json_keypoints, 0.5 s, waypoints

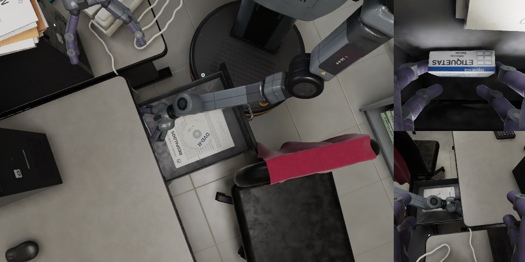R 398 -351 573, 53 42 -73, 64 -77 2, 151, tips 22 -87 176, 22 87 176, -22 87 176, -22 -87 176. L 556 -283 51, 57 -56 -60, 70 71 0, 95, tips 22 59 176, 22 -55 176, -22 -39 175, -22 40 175. Camera 557 -27 1350, -6 -3 -100, -41 91 -1
{"right": {"points": [333.8, -402.0, 660.4, 343.1, -285.5, 570.5, 452.9, -416.9, 574.8], "thumb": [22.1, -87.4, 176.0], "index": [22.1, 87.2, 176.1], "middle": [-22.1, 87.2, 176.1], "ring": [-22.1, -87.2, 176.1]}, "left": {"points": [487.2, -216.0, 122.4, 596.0, -242.5, 50.5, 515.3, -324.4, 50.5], "thumb": [22.1, 59.4, 175.8], "index": [22.1, -54.8, 176.0], "middle": [-22.1, -38.6, 175.1], "ring": [-22.1, 39.9, 175.3]}}

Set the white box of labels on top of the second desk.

{"right": {"points": [333.6, -400.9, 660.9, 342.9, -284.5, 571.0, 452.7, -415.9, 575.3]}, "left": {"points": [465.2, -194.8, 153.3, 569.0, -226.1, 81.4, 498.7, -297.9, 81.3], "thumb": [22.1, 55.2, 175.7], "index": [22.1, -48.5, 175.8], "middle": [-22.1, -43.8, 175.4], "ring": [-22.1, 45.1, 175.5]}}
